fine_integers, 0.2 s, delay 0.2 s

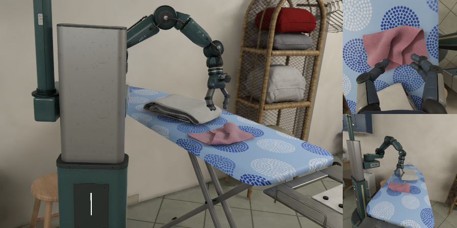R 149 -454 1027, -28 -13 -95, -43 90 0, 43, tips 0 -29 122, 10 28 123, -10 28 123. Camera -1167 -163 1385, 95 -8 -29, -6 -100 6
14933,-45419,102695,6200,-27647,970,4298,0,-2936,12184,967,2785,12323,-967,2819,12309

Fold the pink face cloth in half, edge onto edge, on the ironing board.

15024,-45576,101654,6434,-28027,754,3843,0,-2633,12184,967,2436,12323,-967,2467,12309
